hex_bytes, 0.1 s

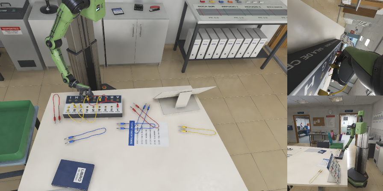R -323 1275 974, 35 40 -85, 92 4 39, 1, tips 16 35 105, 18 57 108, 6 45 62, -10 43 55. Base. Camera 1358, 6 77 63, 100 -8 0

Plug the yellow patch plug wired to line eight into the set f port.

8207FF81080C7FC7FEFFF800800800800800800800800800800800800800800800
